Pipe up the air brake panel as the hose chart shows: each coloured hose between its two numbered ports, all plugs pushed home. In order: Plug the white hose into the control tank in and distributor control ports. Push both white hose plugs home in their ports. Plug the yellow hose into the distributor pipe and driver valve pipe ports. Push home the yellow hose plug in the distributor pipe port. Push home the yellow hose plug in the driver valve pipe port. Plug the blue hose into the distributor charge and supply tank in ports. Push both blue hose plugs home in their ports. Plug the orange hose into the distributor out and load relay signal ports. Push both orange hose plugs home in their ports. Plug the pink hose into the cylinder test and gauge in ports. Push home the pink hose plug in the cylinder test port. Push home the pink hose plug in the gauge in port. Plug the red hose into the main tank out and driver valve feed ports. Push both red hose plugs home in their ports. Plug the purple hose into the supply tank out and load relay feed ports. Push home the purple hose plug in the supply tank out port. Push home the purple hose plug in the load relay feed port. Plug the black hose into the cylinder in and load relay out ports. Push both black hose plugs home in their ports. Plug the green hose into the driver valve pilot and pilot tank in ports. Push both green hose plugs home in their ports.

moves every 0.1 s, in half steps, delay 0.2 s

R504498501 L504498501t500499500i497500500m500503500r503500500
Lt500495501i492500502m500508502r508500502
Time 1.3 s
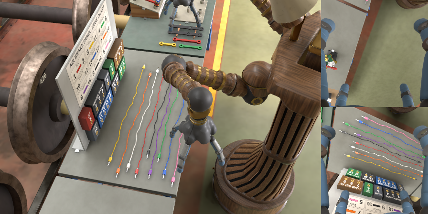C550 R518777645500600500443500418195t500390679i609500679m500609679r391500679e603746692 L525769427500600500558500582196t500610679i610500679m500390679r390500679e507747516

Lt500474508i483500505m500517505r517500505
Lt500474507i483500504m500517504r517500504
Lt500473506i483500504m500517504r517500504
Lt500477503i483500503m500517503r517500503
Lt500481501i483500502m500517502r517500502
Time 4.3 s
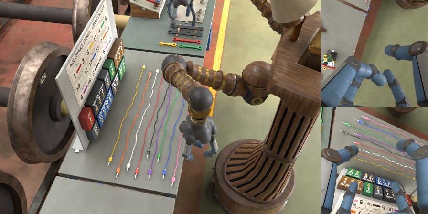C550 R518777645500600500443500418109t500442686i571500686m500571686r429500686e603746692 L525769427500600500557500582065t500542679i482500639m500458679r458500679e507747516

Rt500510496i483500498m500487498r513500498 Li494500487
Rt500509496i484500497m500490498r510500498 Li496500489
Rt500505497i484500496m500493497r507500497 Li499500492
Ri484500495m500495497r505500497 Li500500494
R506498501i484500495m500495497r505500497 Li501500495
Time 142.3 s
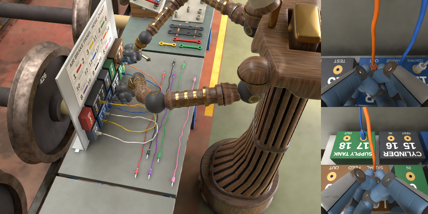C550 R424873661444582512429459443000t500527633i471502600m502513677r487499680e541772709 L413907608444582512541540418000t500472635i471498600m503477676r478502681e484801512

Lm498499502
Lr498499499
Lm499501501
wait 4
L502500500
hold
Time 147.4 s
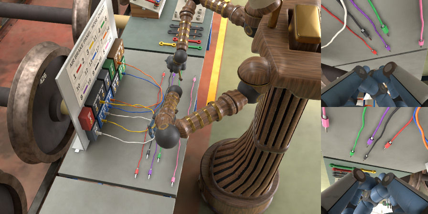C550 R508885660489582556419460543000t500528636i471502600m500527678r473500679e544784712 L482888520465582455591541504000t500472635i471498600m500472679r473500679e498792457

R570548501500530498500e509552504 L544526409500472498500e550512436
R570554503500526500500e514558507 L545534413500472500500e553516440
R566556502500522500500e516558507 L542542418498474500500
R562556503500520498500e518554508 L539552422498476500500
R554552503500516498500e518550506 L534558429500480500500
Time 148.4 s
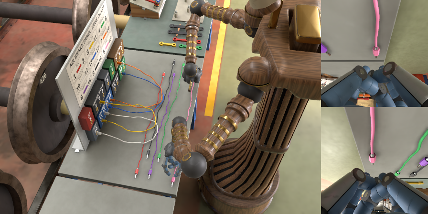C550 R540911661512582557443459571000t500528636i471502600m500527678r473500679e548807713 L502911478487582444582541541000t500472635i471498600m500472679r473500679e525802428

R502500502
hold
hold
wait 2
R501500504 L503498503
hold
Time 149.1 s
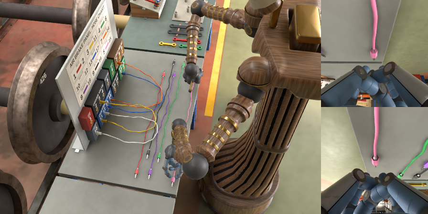C550 R541913661513582556444460572000t500528635i471502600m500527678r473500679e549808713 L503913477488582444581541543000t500472634i471498600m500472679r473500679e526804427

hold
hold
hold
R502522502500498500500 L503510503
R503542503500496502500 L504524507
R503540503 L502532508498502498500
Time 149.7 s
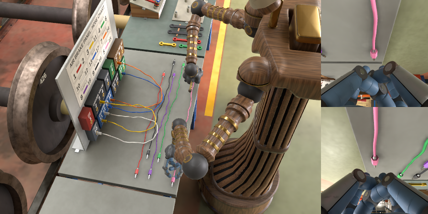C550 R541913662513582556444460572000t500528634i471502600m500527678r473500679e550808714 L503913477488582444581541543000t500472636i471498600m500472679r473500679e526804427

R502530502e494512491 L501532506
R502516502e494504493 L503524503
L502514502
R502498502500500500500 L502506502
R502500502
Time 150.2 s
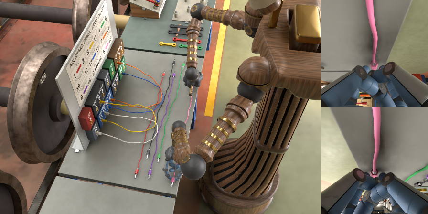C550 R541922662512582556443459571000t500528636i471502600m500527678r473500679e549813712 L503920479489582443581540542000t500472635i471498600m500472679r473500679e525810430

hold
hold
Lm500507500r507500500
Lm500513495r514500494
Lm500515493r515500493
Lm499515492r515500492
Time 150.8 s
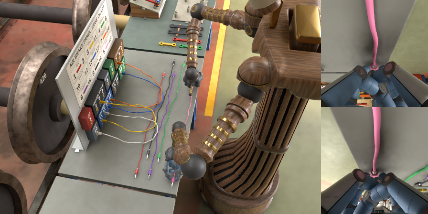C550 R541922662512582556442459571000t500528635i471502600m500527678r473500679e549813712 L503921479488582444581540542000t500472634i471498600m500474679r474500680e525811430

Lm497514492r514497492
L502500502m493514491r514494491
Lm492513492r513493492
Lr512493493
hold
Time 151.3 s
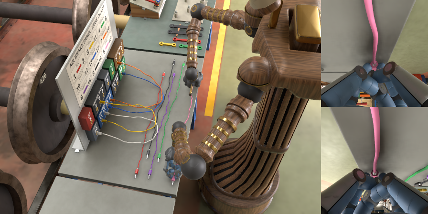C550 R541922662512582556442459571000t500528634i471502600m500527678r473500679e549813712 L503921479488582443581540542000t500472635i470498600m504484675r485504675e525811430

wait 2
Rm500493500r507500500
Rm500486494r515500493
Rm500485492r515500492
Rm500485492r515500492
Rm496486491r514504491
Rm493486491r514507491
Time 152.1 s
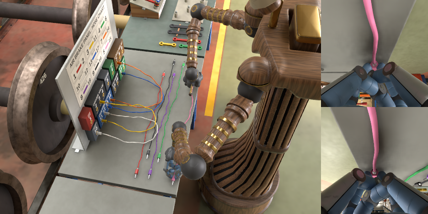C550 R541922662512582556442459571000t500528636i471502600m502519676r481498676e549813712 L503921479488582443581541542000t500472635i470498601m504484675r485504675e525811430

Rm491487492
Rm491488493r512508493
hold
hold
R500478500500498500500 L502478502500502500500
R498452500500494500500 L499454506500504500500e493470495
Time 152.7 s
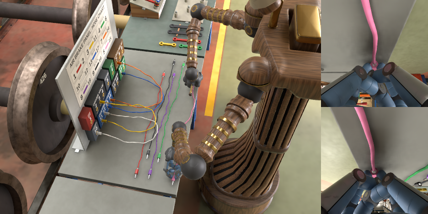C550 R541922662512582557442459571000t500528635i471502600m504516674r483496675e549813712 L503921479488582443581540542000t500472634i471498601m504484675r485504675e525811430

R488430501498490500500 L491428516500510500500e484450499
R478416501498486498500 L483412526500516500500e477442507
R465410499500482498500 L473410536500518500500e472442512
R459414499500480498500 L465414546500520500500e466446522
R451418498498478498500 L460416551498520500500e461450529
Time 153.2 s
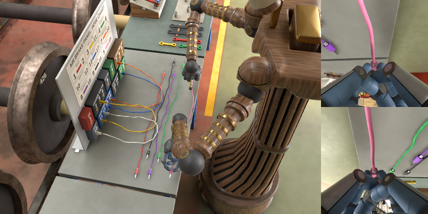C550 R537905662507582556436460566000t500528634i471502601m504516674r483496675e548802714 L500904483483582445585540534000t500472635i470498600m504484675r485504675e522801429

R447422499498478500500 L459420556498520500500e458450535
R444424498500478498500 L458424560500524500500e461450539
R441428494500476498500 L456428563500526500500e463452537
R438434487498472500500 L455434567500528500500e464452542
R437438481498468498500 L455438569500530500500e468454540
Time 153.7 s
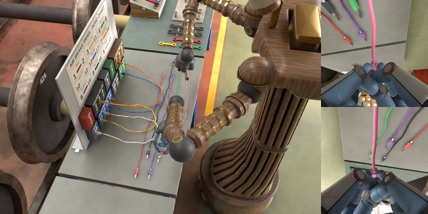C550 R521882661496583555422462551000t500528635i471502600m504516674r483496675e546782714 L487882498471582450590540515000t500472634i471498601m504484675r485504675e513786437

R435444475498466498500 L458444570500534500500e472458541
R436452471496464499500 L460452572500536502500e474460540
R440462466496464499500 L464462571500536502500
R439468464498464500500 L466468569500536502500
R443476461498464500500 L467474568502536500500
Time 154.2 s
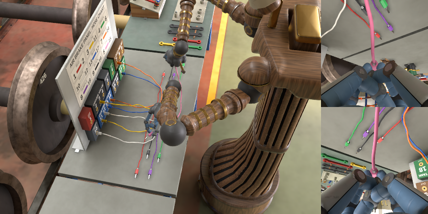C550 R502867654481585549409465524000t500528634i471502601m504516674r483496675e544766711 L474867518457582461590540485000t500472635i471498600m504484675r485505675e504773448

R445480461496464499500e491482488 L469480566500538500500e489478525
R444484459496464499500e493486487 L473484563500538502500e489480523
R444490459496464499500e492494490 L474486563502536502500e492486518
R442498459496464501500e490502490 L473488563502536500500e492488518
R438506460496464501500e488510490 L471490564502538500500
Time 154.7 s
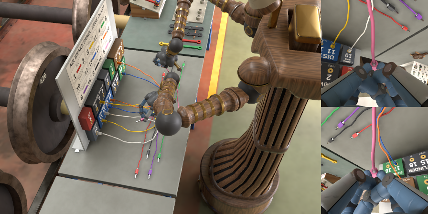C550 R485862642467587538406467493000t500528635i471502600m504516674r483496675e541761707 L465861538447582478580540455000t500472634i471498601m504484675r485505675e500766456

R435520463496464499500e486520491 L470492562502538502500
R431532466496464499500e484530491 L469496558502536502500
R431550472496466499500e481544490 L472500551502532500500
R430566478496472501500e479556488 L475504544502528500500
R436578487496478501500e479564486 L476510534502524500500
